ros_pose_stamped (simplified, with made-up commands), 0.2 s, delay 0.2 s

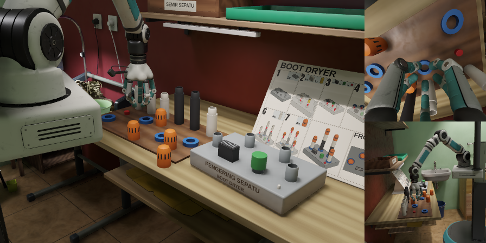R 463 432 852, -1 1 -100, 90 44 0, 36, tips 0 -26 147, 25 -8 146, 15 21 147, -15 21 147, -24 -8 147. Base. Camera -1 -692 1254, 47 80 -37, 87 -50 1
pose: {position: {x: 0.4626, y: 0.4322, z: 0.8522}, orientation: {x: -0.528, y: -0.849, z: -0.004, w: 0.008}}
gripper: {position: 0.0357}
thumb: {thumb_x: 0.0000, thumb_y: -0.0261, thumb_z: 0.1469}
index: {index_x: 0.0248, index_y: -0.0081, index_z: 0.1464}
middle: {middle_x: 0.0152, middle_y: 0.0207, middle_z: 0.1467}
ring: {ring_x: -0.0152, ring_y: 0.0207, ring_z: 0.1468}
little: {little_x: -0.0242, little_y: -0.0081, little_z: 0.1466}
base: {forward: 0.0000, left: 0.0000, turn_left: 0.000}

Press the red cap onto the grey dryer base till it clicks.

pose: {position: {x: 0.4527, y: 0.5228, z: 0.8236}, orientation: {x: -0.507, y: -0.862, z: -0.002, w: 0.004}}
gripper: {position: 0.0356}
thumb: {thumb_x: 0.0000, thumb_y: -0.0267, thumb_z: 0.1461}
index: {index_x: 0.0254, index_y: -0.0086, index_z: 0.1466}
middle: {middle_x: 0.0151, middle_y: 0.0209, middle_z: 0.1471}
ring: {ring_x: -0.0151, ring_y: 0.0209, ring_z: 0.1472}
little: {little_x: -0.0242, little_y: -0.0081, little_z: 0.1465}
